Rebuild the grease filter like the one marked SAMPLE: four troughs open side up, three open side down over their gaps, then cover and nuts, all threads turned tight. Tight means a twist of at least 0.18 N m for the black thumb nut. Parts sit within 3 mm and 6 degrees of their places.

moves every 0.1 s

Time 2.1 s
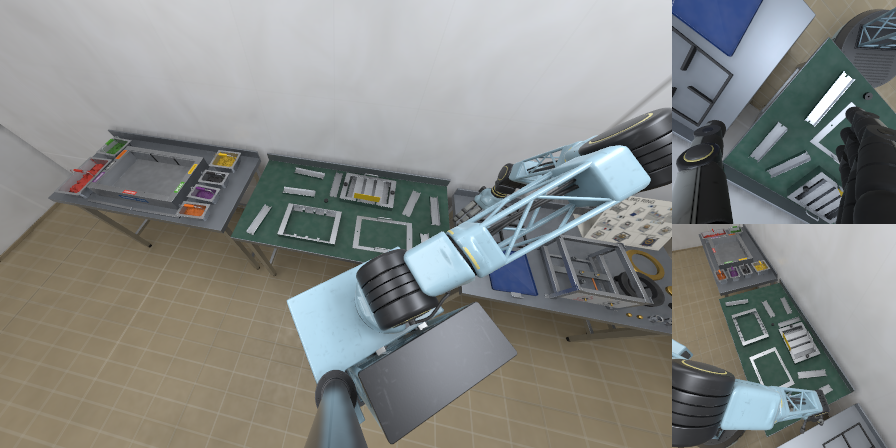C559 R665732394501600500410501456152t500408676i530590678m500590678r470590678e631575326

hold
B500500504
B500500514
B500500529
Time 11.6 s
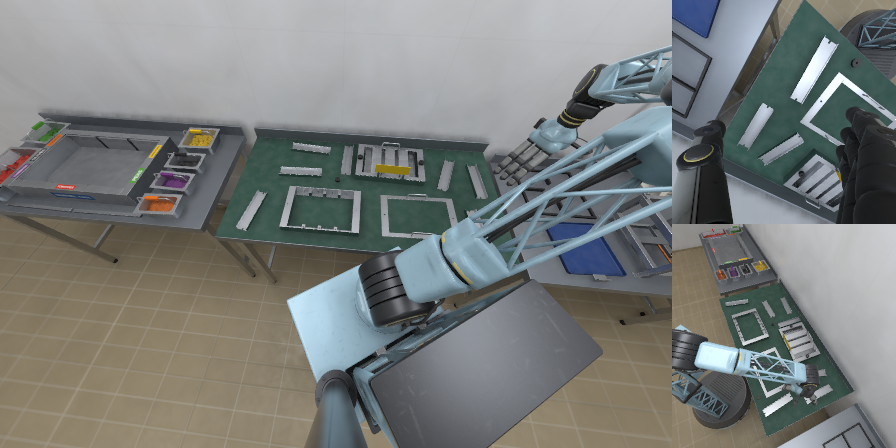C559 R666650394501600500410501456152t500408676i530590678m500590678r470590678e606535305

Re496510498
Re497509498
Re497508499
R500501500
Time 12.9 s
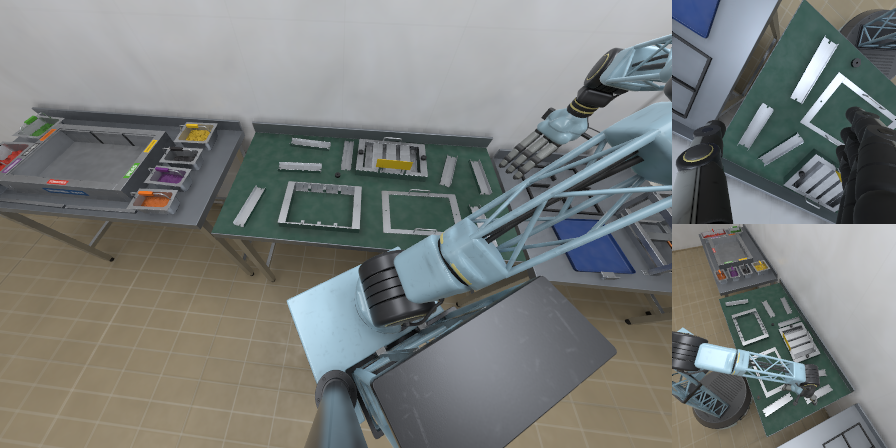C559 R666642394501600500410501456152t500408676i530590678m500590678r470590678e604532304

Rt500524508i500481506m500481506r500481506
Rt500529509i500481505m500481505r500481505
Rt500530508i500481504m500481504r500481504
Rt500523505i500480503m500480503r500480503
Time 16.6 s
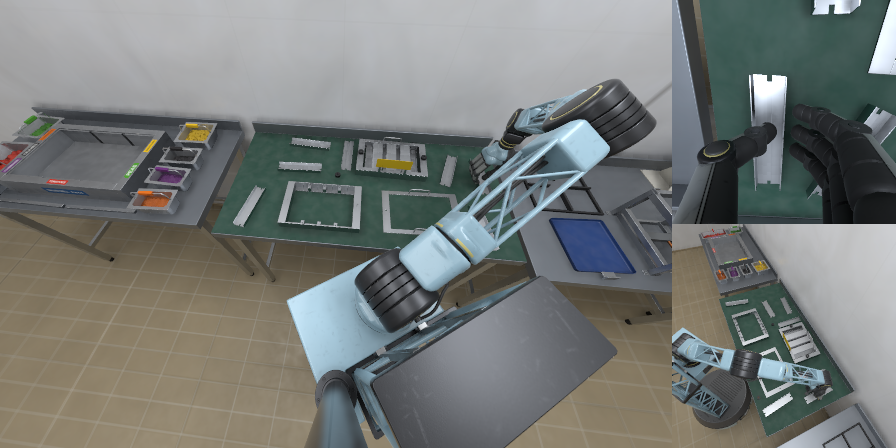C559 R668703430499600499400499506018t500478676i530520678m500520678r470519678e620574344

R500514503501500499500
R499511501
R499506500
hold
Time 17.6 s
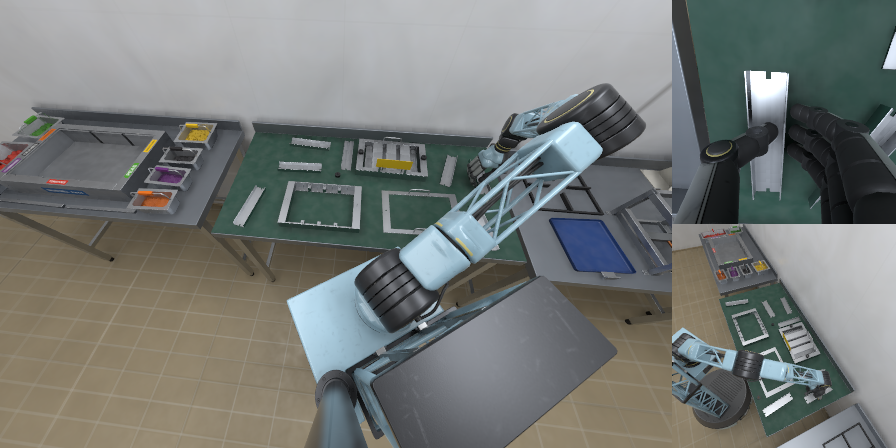C559 R668707432501600500400501506012t500481676i530516678m500516678r470516678e620576346

Rt500506500i500494500m500494500r500495500
Rt500506500i500494500m500494500r500495500
Rt500506500i500494500m500494500r500495500
Rt500506500i500499500m500499500r500495500
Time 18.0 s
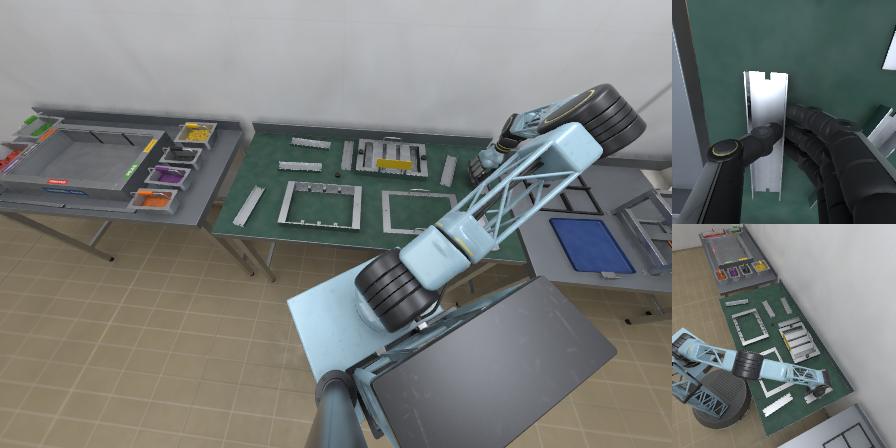C559 R668707432500600500400500506001t500486676i530511679m500511679r470511678e620576346

Rt500503499i500498499m500498499r500499500
Rt500506497i500496498m500496498r500497498
Rt500510495i500493497m500493497r500495497
Rt500510495i500493497m500493497
Rt500511495i500492497m500492497r500493498
R500498500
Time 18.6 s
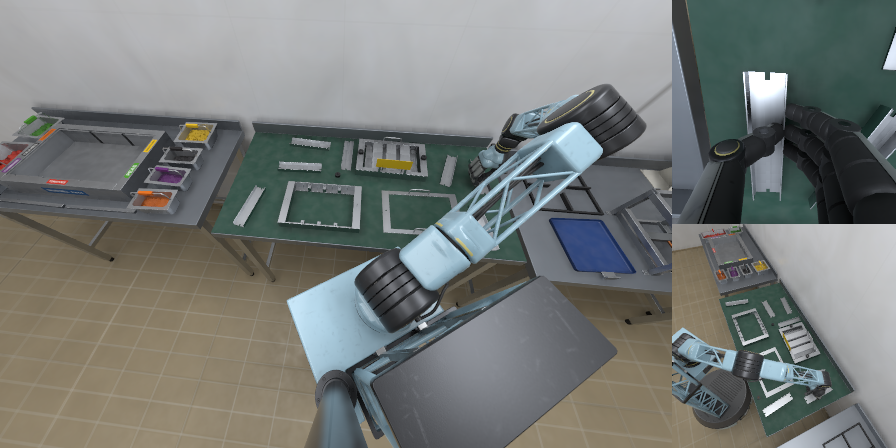C559 R668707432500600500400500506000t500489676i530509678m500509678r470509678e620576346

R500497500
R500494500r500494497
R499490500
R499485500
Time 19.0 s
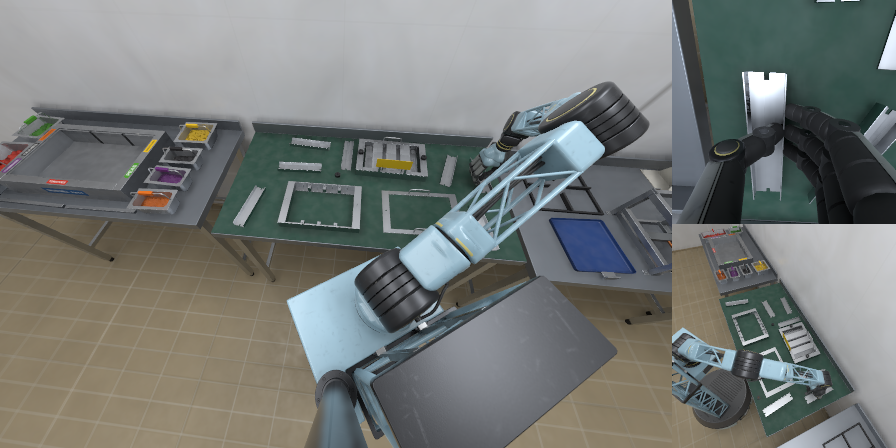C559 R668705432500600500400500506000t500488676i530509678m500509678r470509678e620575345

R499481499
R500480499
R501486500
R500494500
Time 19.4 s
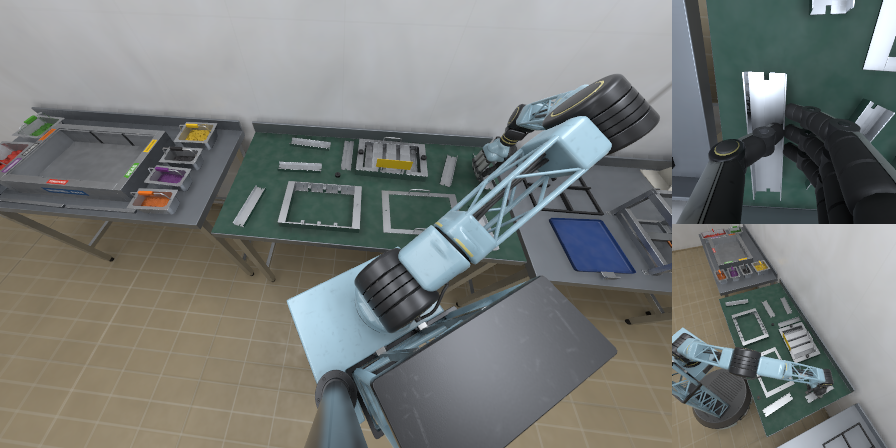C559 R668698432500600500400500506000t500489676i530509678m500509678r470509678e619571344

hold
hold
hold
R494494499500503500500
R488487498500508500500
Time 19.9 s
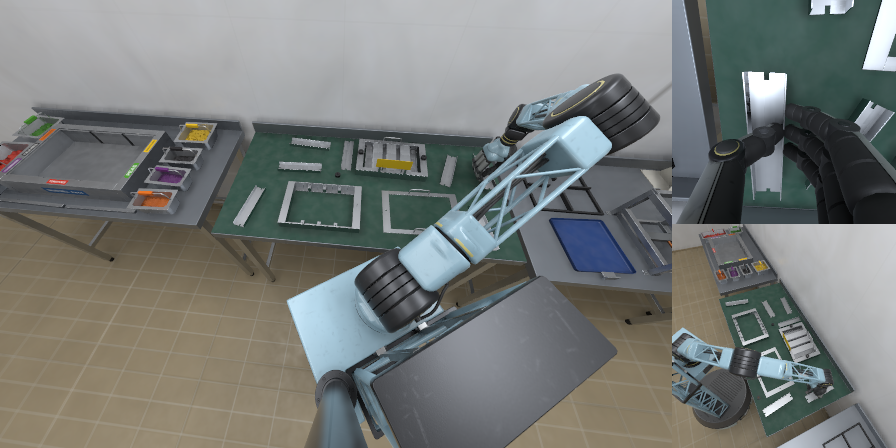C559 R667698431500600500400500507000t500489676i530509678m500509678r470509678e618570344

R479478497500513500500
R473473496500516500500
R468471496499518500500
R464470494499520501500
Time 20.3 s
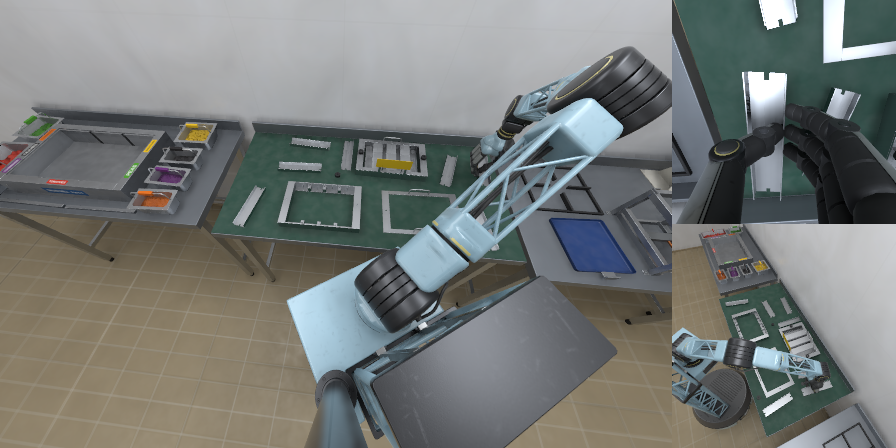C559 R657688430500600500404500528000t500489676i530509678m500509678r470509678e611558343

R460475493499520501500
R457481493499520501500
R454489493499521500500e473473498
R453493494499521500500
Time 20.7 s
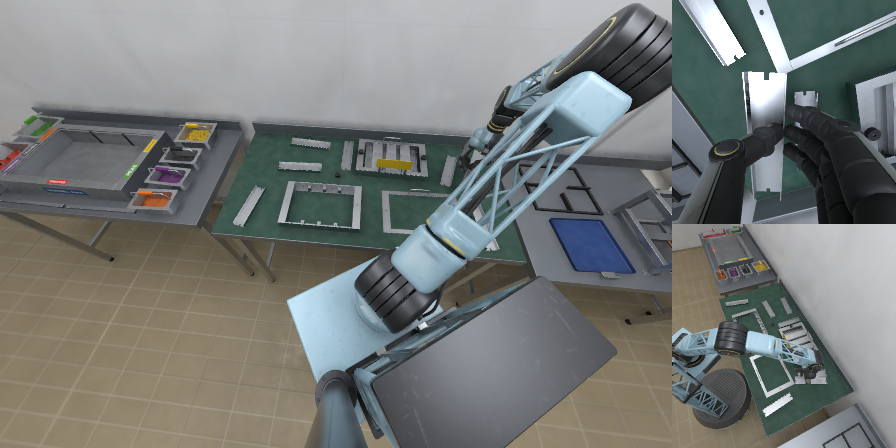C559 R641680428500600500416500554000t500489676i530509678m500509678r470509678e599546341

R452496493499521501500
R452498493499520501500
R452500492499521501500
R453500492500521500500
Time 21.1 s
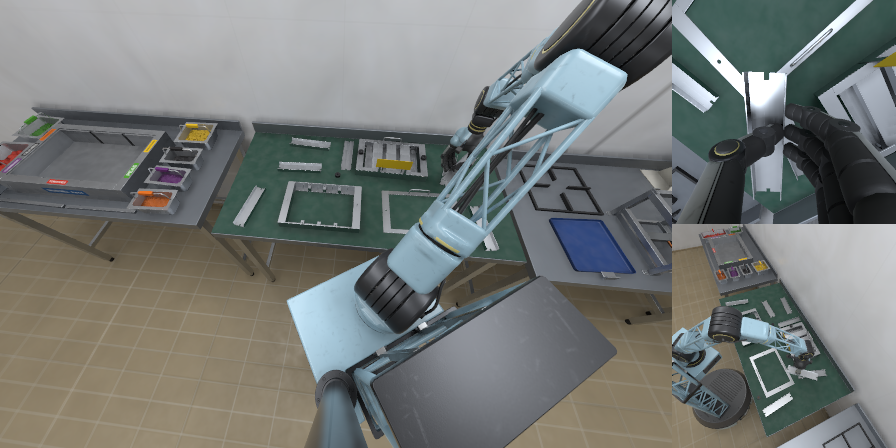C559 R624679425499600499432500573000t500489676i530509678m500509678r470509678e588538342

R453499493500521500500
R452499493499520501500
R452499493499520501500
R453500493499521501500
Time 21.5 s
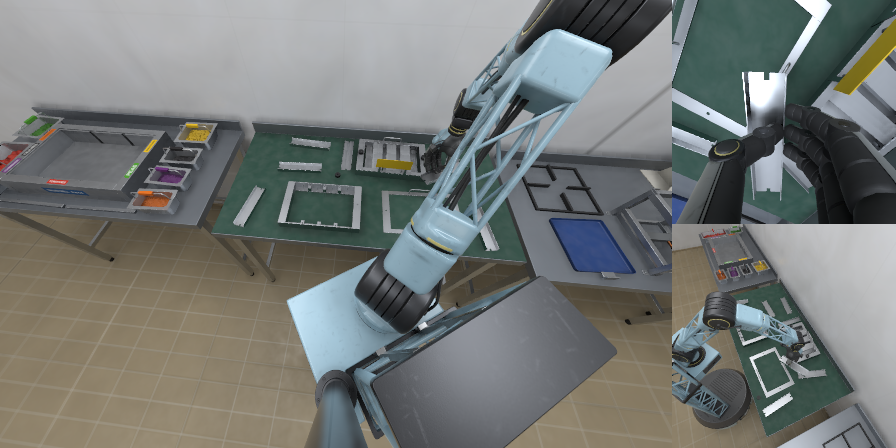C559 R603679422498600500459500591000t500489676i530509678m500509678r470509678e576531343

R453499492500521500500
R452499493500520500500
R452499493500520501500
R452500493499520501500
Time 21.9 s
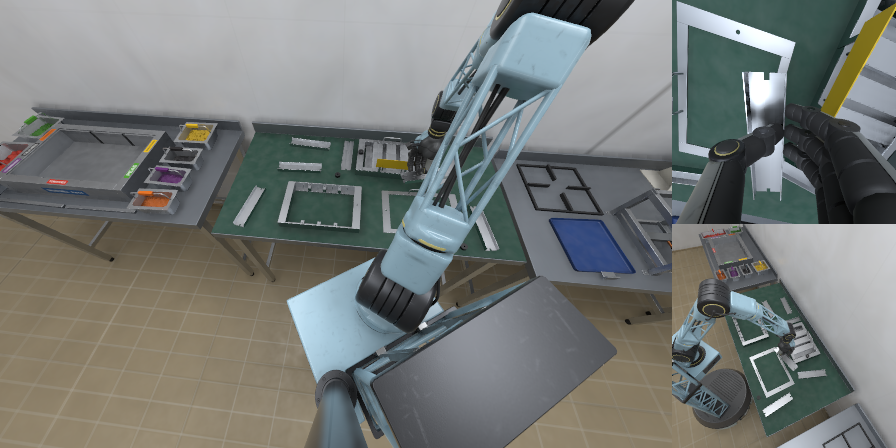C559 R586679420498600500483499599000t500489676i530509678m500509678r470509678e563526343

R453500493499521501500i500494498r500493497
R452500492499521500500
R453499492500521500500
R453499493500520500500e475493496
